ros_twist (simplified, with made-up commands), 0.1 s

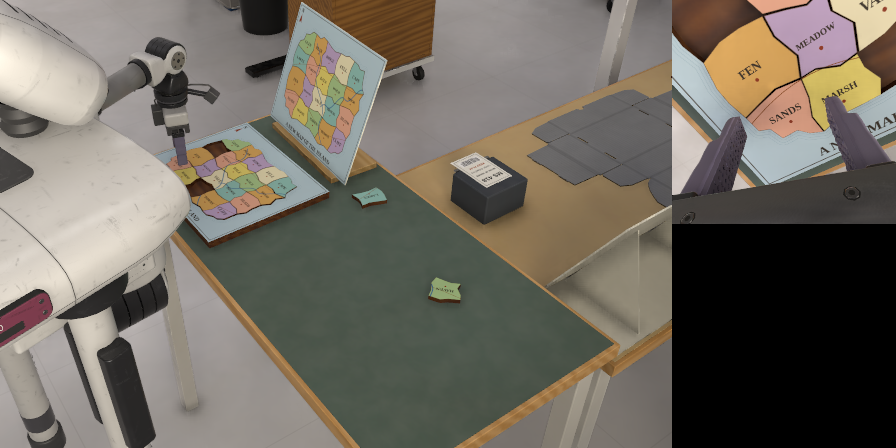R 678 424 53, 0 0 -100, -54 -84 0, 64. Base. Camera -172 -760 973, 59 51 -62, 65 -76 -1

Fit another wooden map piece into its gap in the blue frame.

twist: {linear: {x: 0.015, y: -0.187, z: 0.023}, angular: {x: 0.01, y: 0.00, z: -0.09}}
gripper: {position: 0.064}
cmd_vel: {linear: {x: 0.000, y: 0.000}, angular: {z: 0.00}}
